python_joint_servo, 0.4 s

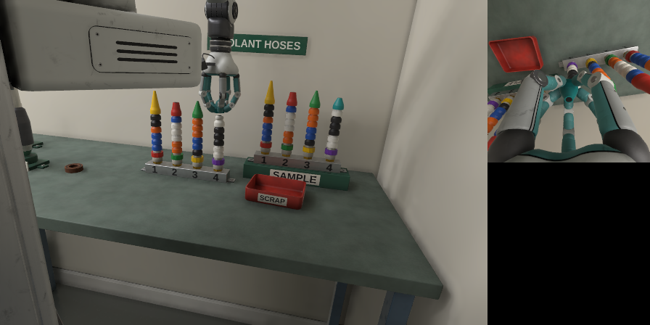R joints -27 29 117 0 34 -31, 471 213 1100, 0 -1 -100, 52 85 0, 25, tips 0 -21 146, 20 -6 147, 12 17 146, -12 16 146, -19 -6 146. Torso joints 911. Base. Camera -85 -428 1231, 68 65 -33, 70 -71 6
arm.servo_j([-0.479, 0.508, 2.048, -0.007, 0.586, -0.535])
arm.gripper.move(0.025)
arm.move_thumb(0.000, -0.021, 0.146)
arm.move_index(0.020, -0.006, 0.147)
arm.move_middle(0.012, 0.017, 0.146)
arm.move_ring(-0.012, 0.016, 0.146)
arm.move_little(-0.019, -0.006, 0.146)
torso.move(0.911)
base.move(0.000, 0.000, 0.000)

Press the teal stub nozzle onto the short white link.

arm.servo_j([-0.497, 0.570, 1.959, -0.006, 0.606, -0.506])
arm.gripper.move(0.011)
arm.move_thumb(0.000, -0.001, 0.133)
arm.move_index(-0.012, 0.004, 0.124)
arm.move_middle(-0.007, -0.008, 0.125)
arm.move_ring(0.008, -0.010, 0.124)
arm.move_little(0.011, 0.003, 0.125)
